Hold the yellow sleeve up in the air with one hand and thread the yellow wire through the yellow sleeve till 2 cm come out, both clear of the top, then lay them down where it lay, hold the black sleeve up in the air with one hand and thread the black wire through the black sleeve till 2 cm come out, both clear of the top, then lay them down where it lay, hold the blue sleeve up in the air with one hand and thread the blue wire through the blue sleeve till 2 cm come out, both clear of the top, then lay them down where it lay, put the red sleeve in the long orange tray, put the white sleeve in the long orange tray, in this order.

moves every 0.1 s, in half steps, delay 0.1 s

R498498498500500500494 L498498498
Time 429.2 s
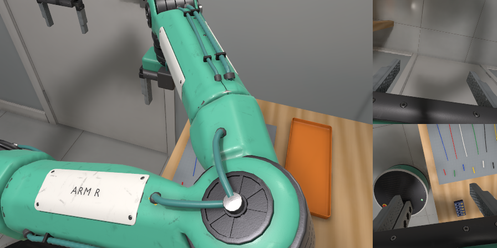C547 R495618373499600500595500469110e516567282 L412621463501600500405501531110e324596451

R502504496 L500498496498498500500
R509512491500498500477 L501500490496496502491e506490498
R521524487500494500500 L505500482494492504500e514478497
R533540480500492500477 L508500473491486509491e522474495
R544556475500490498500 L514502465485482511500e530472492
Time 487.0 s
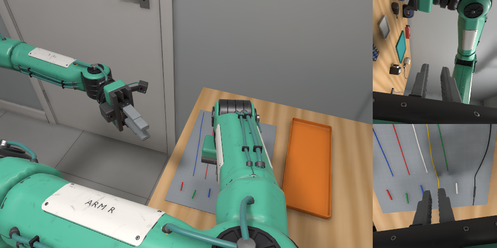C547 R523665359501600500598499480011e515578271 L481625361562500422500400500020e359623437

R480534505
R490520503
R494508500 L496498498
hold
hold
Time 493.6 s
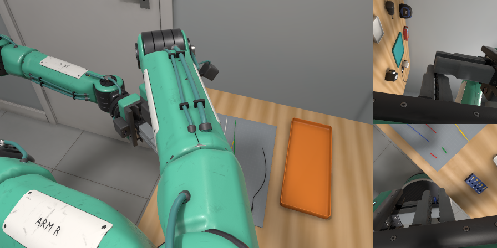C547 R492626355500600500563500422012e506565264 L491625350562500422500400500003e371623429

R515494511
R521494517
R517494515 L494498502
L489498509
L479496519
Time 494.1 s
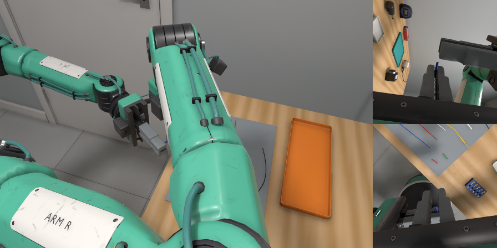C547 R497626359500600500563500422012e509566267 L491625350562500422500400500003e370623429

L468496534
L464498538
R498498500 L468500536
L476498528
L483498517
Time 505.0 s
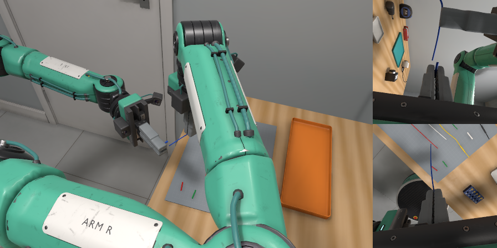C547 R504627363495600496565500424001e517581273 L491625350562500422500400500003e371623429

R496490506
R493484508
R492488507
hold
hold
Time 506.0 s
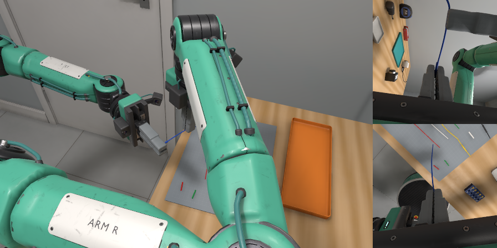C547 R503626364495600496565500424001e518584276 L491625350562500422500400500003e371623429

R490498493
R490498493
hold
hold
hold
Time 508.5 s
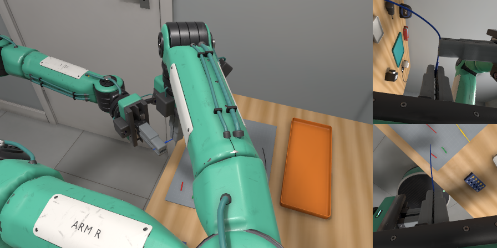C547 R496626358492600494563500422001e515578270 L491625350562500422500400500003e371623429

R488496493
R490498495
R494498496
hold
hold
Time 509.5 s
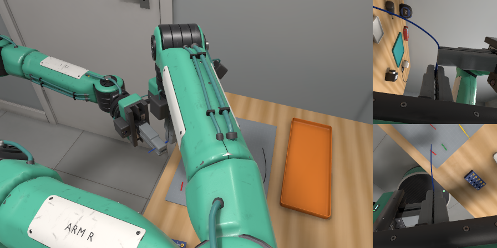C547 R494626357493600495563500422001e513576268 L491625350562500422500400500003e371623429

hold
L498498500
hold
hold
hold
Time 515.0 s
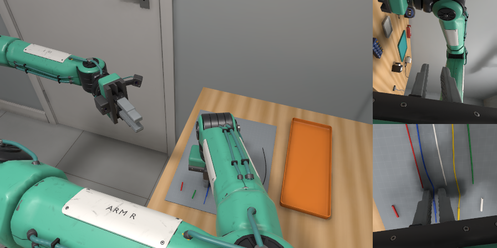C547 R518678362500600500598500481012e519590275 L477625367562500422500400500020e354623440

R498486498
R496474498
R482458501
R464450502500498500500
R444464504500496500500
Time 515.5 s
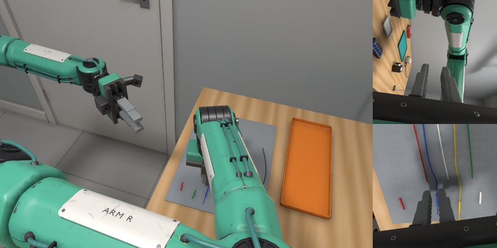C547 R516672362500600500598500481012e518588273 L477625367562500422500400500020e354623440

R430486507500494500500
R434506506
R450516505500498500500
R468518502500498500500
R484514501
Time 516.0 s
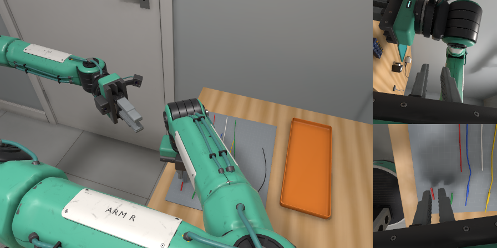C547 R500671363500600500599500485012e520591276 L477625367562500422500400500020e354623440

R492506501
hold
hold
R498506494
R497514490
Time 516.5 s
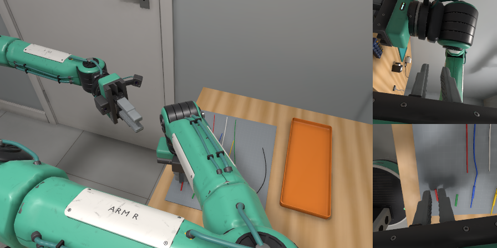C547 R499673364500600500599500485012e520592277 L477625367562500422500400500020e354623440

R497518490
R497518492500498502500
R498514496
R498508500
hold
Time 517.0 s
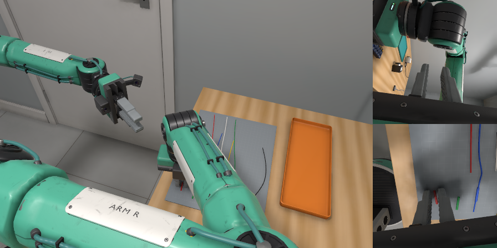C547 R499678362499600500599501486012e520591277 L477625367562500422500400500020e354623440

R498500498
R498498498500500498497
hold
hold
R498498498500500500497
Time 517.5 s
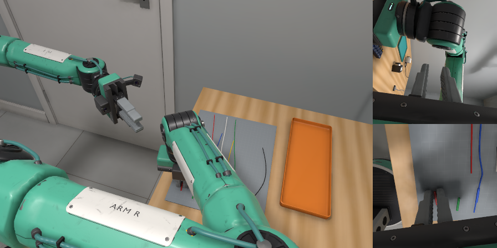C547 R499678362500600500599500486008e520592277 L477625367562500422500400500020e354623440

hold
hold
R498496500
R498486500
R500470498
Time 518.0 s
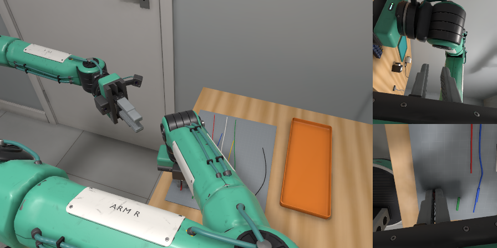C547 R499677362500600500599500486003e520592277 L477625367562500422500400500020e354623440

R506448498
R520432499
R550440501
R580460501
R598480500
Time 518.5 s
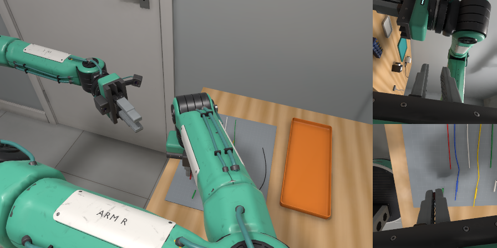C547 R508664362500600500599500486003e518587273 L477625367562500422500400500020e354623440

R602492499
R604494499e504514504
R604494501
R602496501
R602496501
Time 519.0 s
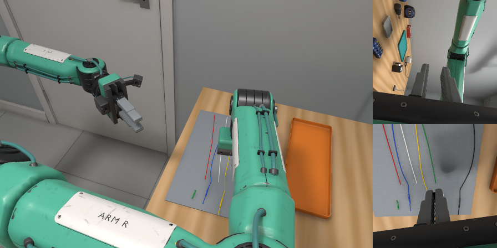C547 R537662363499600500599501486003e518588273 L477625367562500422500400500020e354623440

R602496501
R602496501
R602496501
R602498501
R592512500
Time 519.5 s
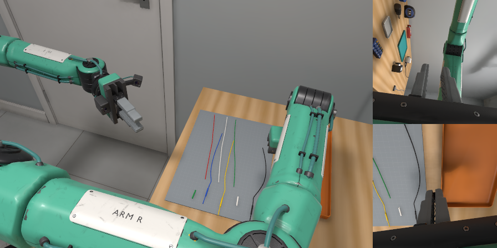C547 R566662364500600500599500486003e522596280 L477625367562500422500400500020e354623440

R578528501
R550542501500502498500
R522548501
R506538500500500498500
R500522500
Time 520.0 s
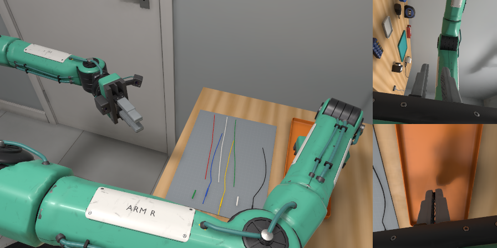C547 R581672364500600500599500485003e525606290 L477625367562500422500400500020e354623440

R496510500
hold
R498498498
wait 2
R498502500
R498506500
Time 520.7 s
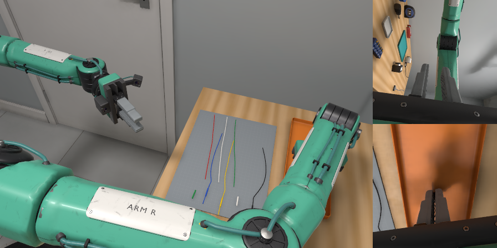C547 R581674364500600500599500485003e525607290 L477625367562500422500400500020e354623440

R498508500
R498506498
R496506498
R496504498
R498504498
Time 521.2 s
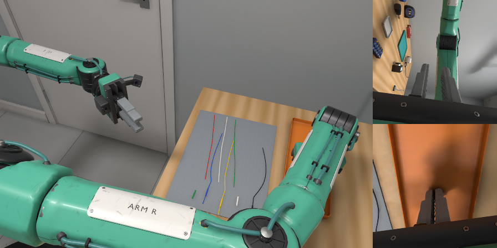C547 R581677364500600500599500485003e525608290 L477625367562500422500400500020e354623440

R498504498
R498504498
R498496498
hold
hold
hold
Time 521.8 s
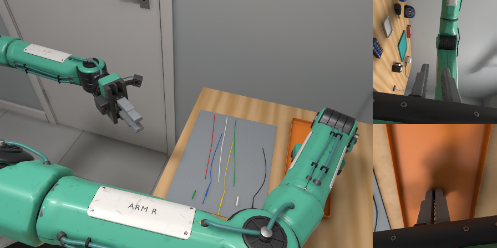C547 R581678364500600500599500485003e525608291 L477625367562500422500400500020e354623440

hold
hold
hold
R498496500
R496494500500500500509
hold
R498496498
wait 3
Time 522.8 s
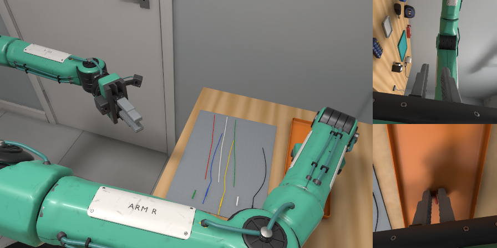C547 R581677364500600500599500485012e525608291 L477625367562500422500400500020e354623440

R498484498
R494470498
R474460494
R451456487500502500500
R427466481500504500500
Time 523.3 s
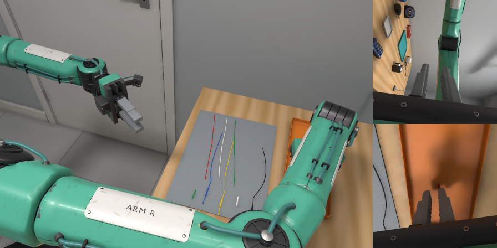C547 R578671363500600500599500485012e524605288 L477625367562500422500400500020e354623440

R404484476502506500500
R396494475500506500500
R394496475500506500500
R400500476500506502500
R408506478500506502500
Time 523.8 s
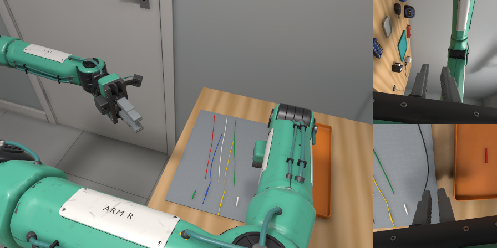C547 R552668357501600500598499480012e519588275 L477625367562500422500400500020e354623440

R423512483
R439514486500502502500
R461514488
R476510494
R488504497
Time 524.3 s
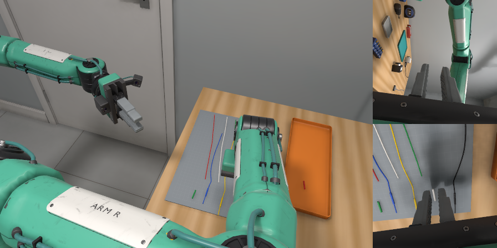C547 R536672353500600500597500477012e515580270 L477625367562500422500400500020e354623440

hold
hold
R498506496
R498514494502502498500
R497518492
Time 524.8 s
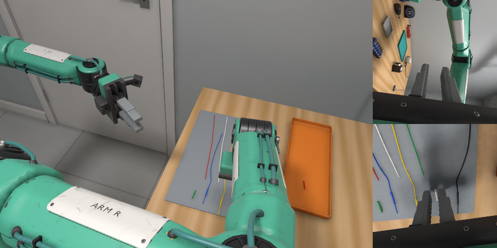C547 R535674353500600500597500477012e515580270 L477625367562500422500400500020e354623440

R498518494
R498516496
R498510498
hold
hold
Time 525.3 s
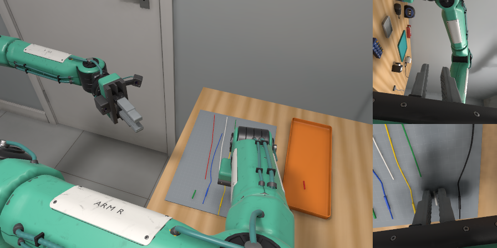C547 R535678352501600501597500476012e515580270 L477625367562500422500400500020e354623440

R498498500500500500497
hold
hold
R498498498500500500497
hold
R498498498500500500497
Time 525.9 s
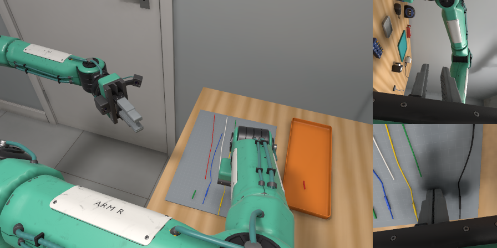C547 R535678352500600500597500476002e515581271 L477625367562500422500400500020e354623440

hold
R498486498
R498472498500500500507
R504450500e493498488
R516436501
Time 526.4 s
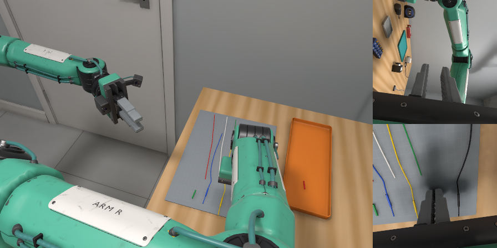C547 R535675352500600500597500476003e515579270 L477625367562500422500400500020e354623440

R546440503
R574454505
R591474506
R597488506
R599494506
